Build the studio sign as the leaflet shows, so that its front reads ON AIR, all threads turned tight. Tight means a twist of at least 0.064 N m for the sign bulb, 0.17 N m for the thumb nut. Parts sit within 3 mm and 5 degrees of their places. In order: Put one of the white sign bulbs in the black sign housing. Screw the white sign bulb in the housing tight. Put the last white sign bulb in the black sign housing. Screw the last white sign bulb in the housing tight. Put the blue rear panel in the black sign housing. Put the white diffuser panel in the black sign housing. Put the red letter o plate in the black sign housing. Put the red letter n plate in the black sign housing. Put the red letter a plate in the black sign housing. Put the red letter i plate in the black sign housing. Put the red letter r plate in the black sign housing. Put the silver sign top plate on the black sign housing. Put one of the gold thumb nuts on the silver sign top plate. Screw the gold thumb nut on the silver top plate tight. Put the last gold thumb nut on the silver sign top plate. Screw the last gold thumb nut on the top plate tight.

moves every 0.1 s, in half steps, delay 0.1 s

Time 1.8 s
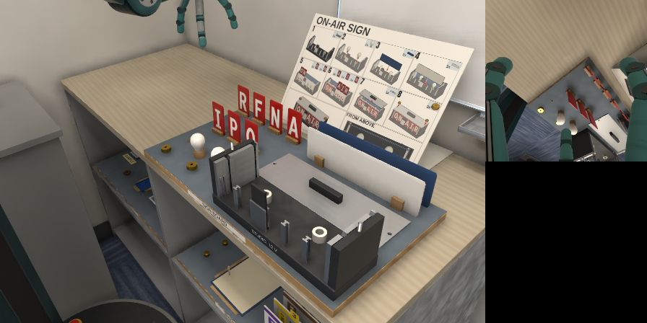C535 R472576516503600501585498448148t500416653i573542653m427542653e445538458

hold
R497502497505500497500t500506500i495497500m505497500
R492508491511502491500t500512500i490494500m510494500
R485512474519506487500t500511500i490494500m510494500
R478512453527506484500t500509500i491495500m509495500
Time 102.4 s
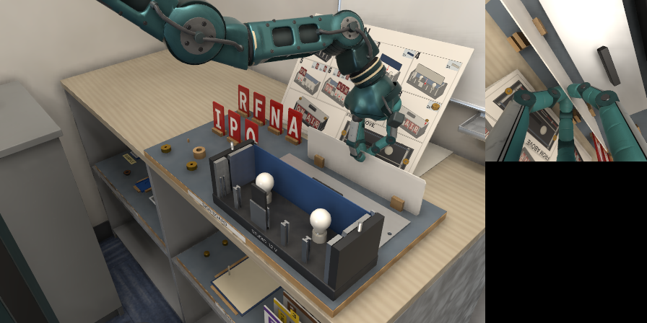C535 R555610417498600499407499537000t500493651i509505653m494503651e477543402

R482462486509500489500
R468466473516500483500
R457466464521500477500
R449466458523500473500
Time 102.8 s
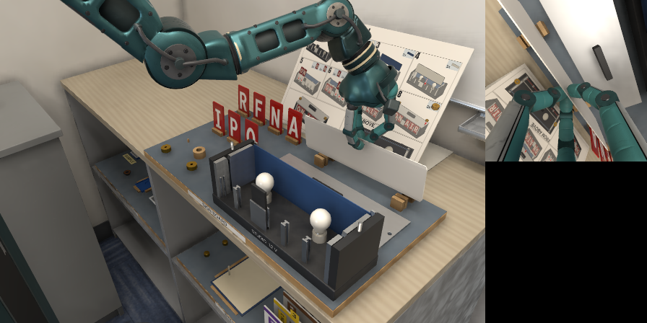C535 R550602414509599508407506537000t500493651i509505653m494503651e463555395

R444466454524500471500
R438462451520500474500
R434458447519500478500
R432450446510500487500
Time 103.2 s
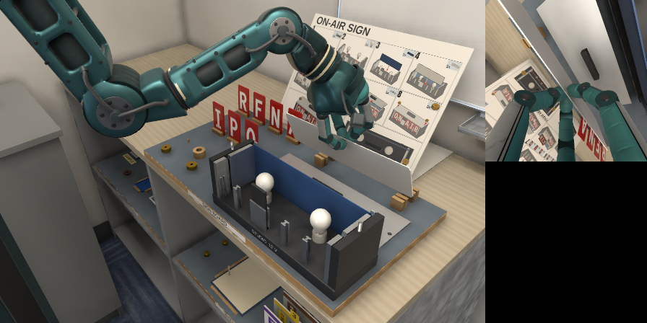C535 R539595405527594521409517539000t500493651i509505653m494503651e446564387

R433444444
R433442444498500504500
R431446443498500505500
R437454449491500511500
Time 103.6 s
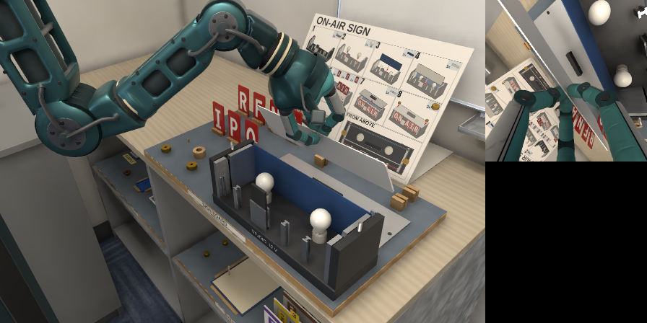C535 R522582392532592525410520539000t500493651i509505653m494503651e431567382

R449464458485500520500
R464478467482500527500
R474494474479498532500
R487514485477498532500
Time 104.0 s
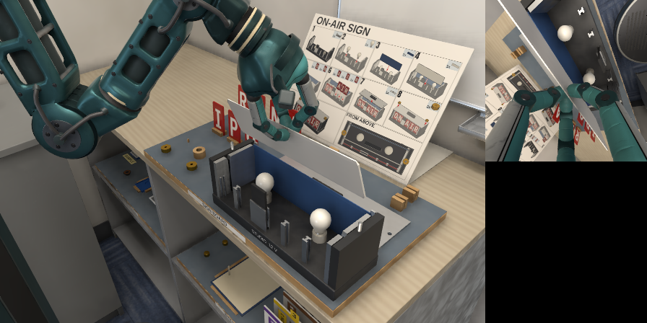C535 R512576384521596517408513538000t500493651i509505653m494503651e435567381

R496530494479500528500
R502530501484500521500
R505524504490500513500
R503514503495500507500
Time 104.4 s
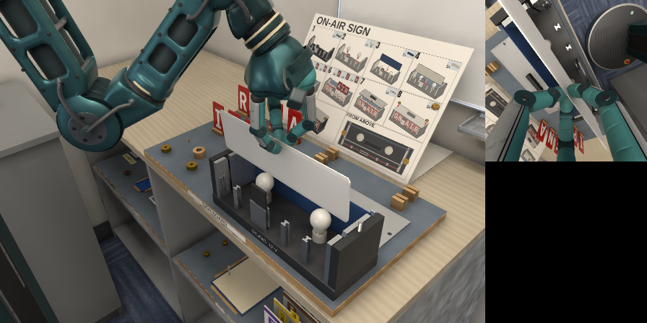C535 R510582382499600502407498536000t500493651i509505653m494503651e442565383

R502504501
hold
hold
R502502501499502502500
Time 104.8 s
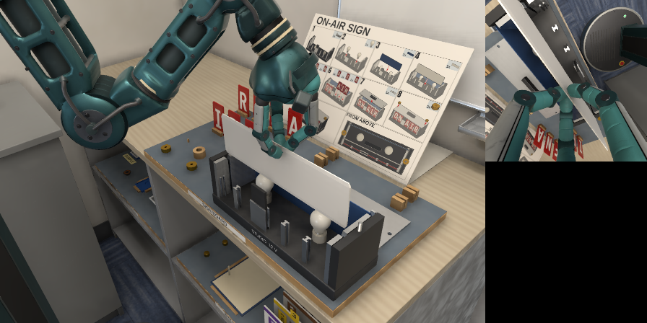C535 R510583382497600501407497537000t500493651i509505653m494503651e443565384

R502506501496502505500
R502512501494502504500
R500516500
R500518500
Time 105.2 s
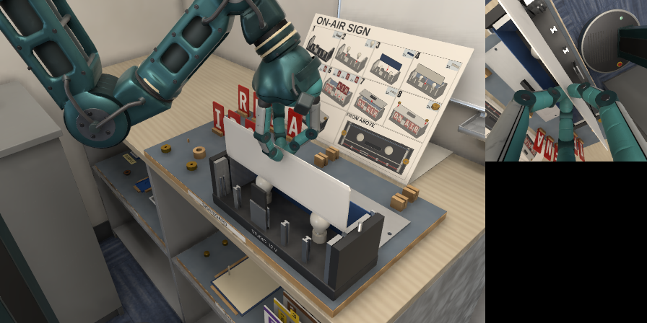C535 R511585382495600498408496538000t500493651i509505653m494503651e444565384

R500522500
R500538500
R498554499
R500566500
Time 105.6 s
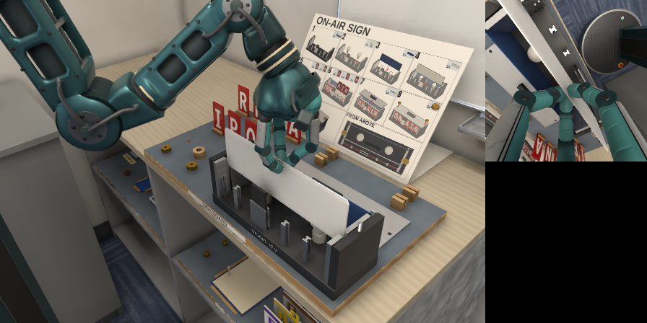C535 R510594382495600498408496538000t500493651i509505653m494503651e439566384

R500570500500500500500
R500556500
R500538500
R500518500
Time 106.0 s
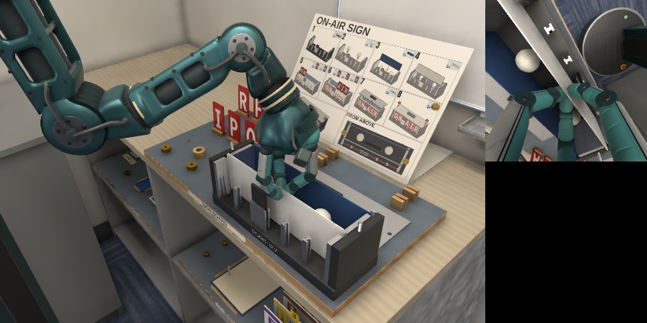C535 R510606382494600498408496538000t500493651i509505653m494503651e435567383

hold
hold
Rt500512492i477487484m518489486
Rt500500497i491495492m505497494
Rt500487501i506504498m490506500
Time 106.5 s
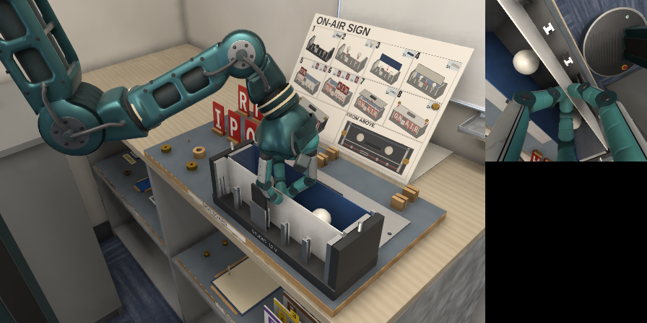C535 R510607382495600498408496538000t500493650i509505653m494503651e434567383

Rt500483503i512507500m484509502
R500500500t500482503i513508501m483510503
Rt500491501i509505501m489506502
Rt500498500m496502500
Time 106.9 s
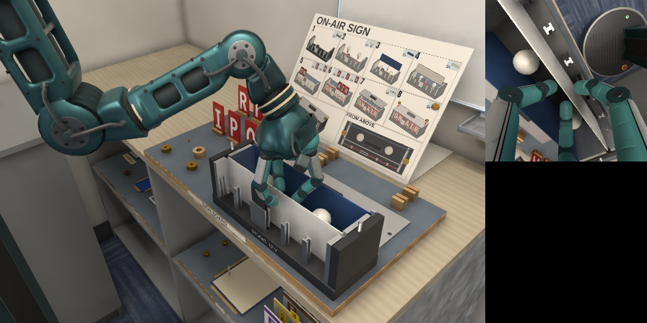C535 R510607382495600498408496538034t500474652i521512652m478512652e434567383

hold
R500492500i499500500
R499476502500500496500m501500500
R498468510500500489500
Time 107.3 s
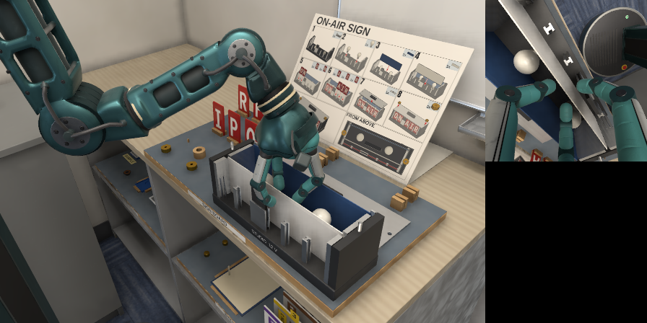C535 R511604382496600498407497538034t500475652i522513652m478513652e434567383

R492468523503500479500
R488472538506500472500
R485478548507500468500
R484484556508500466500
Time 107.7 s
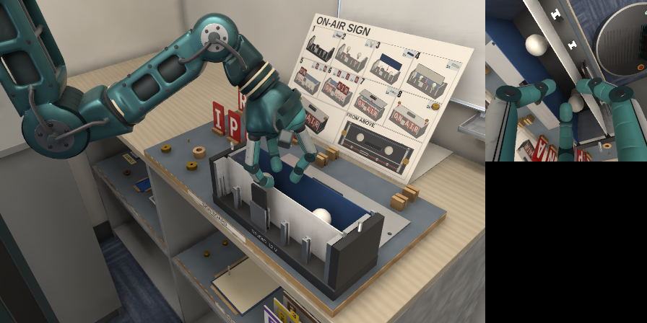C535 R509598389515599501409514538033t500475652i521512652m479512652e424568383

R485488563510498467500
R486492572514498473500
R485494583515498485500
R486494592514498493500
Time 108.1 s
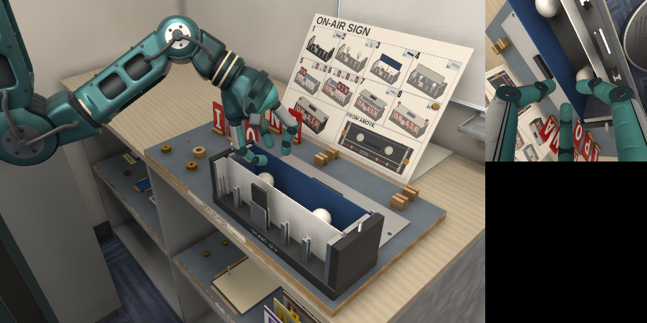C535 R507596403533594508412528539033t500475652i521512652m479512652e415568380

R488496597512496499500
R487500599512496503500
R484504600511496505500
R486506597506498511500
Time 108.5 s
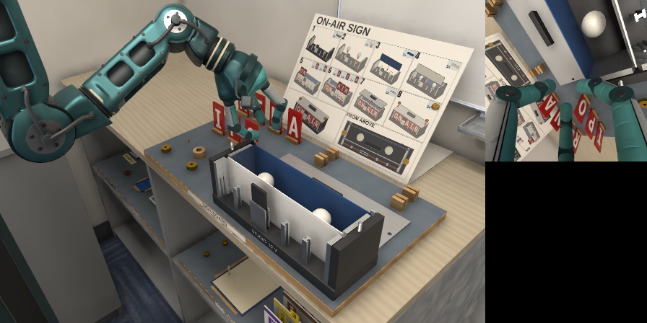C535 R503596427533593518411524539033t500475652i521512652m479512652e421568383

R488508591498498519500
R493512586491498526500
R494514578487498529500
R495516566483498528500
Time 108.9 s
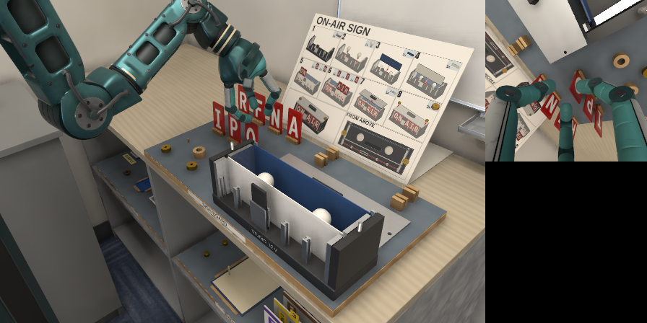C535 R501598446517598513408511538033t500475652i521512652m479512652e434565398

R496520555482500525500
R497520538484500521500
R497520521489500515500
R500514509494500508500
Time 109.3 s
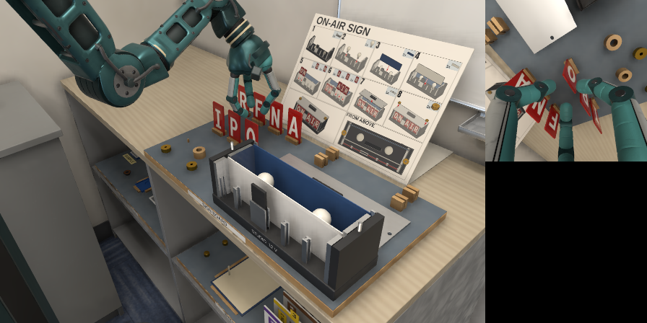C535 R500603454501600501407501537033t500475652i521512652m479512652e442560410

R501506503
hold
hold
hold
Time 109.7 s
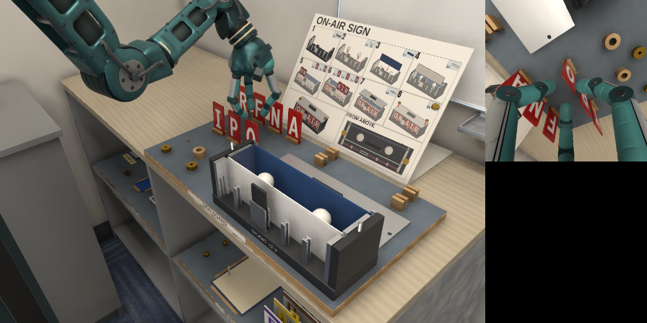C535 R500604454500600501407499537033t500475652i521512652m479512652e443560410

R500516500t500503500i498499500m502499500
R502534501498498499500t500505500i497498500m504498500
R500538500t500505500i496498500
R500530500t500505500i496498500m504498500
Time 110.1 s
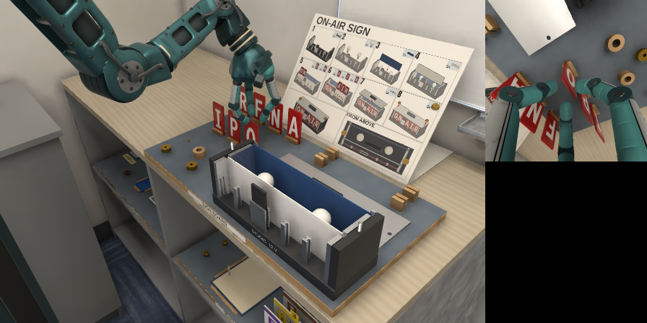C535 R500609455500600500407500536026t500479652i519511652m481511652e443560410

R500516500t500505500i496498500m504498500
Rt500505500i496498500m504498500
R500500500t500505500i496498500m504498500
Rt500505500i496498500m504498500
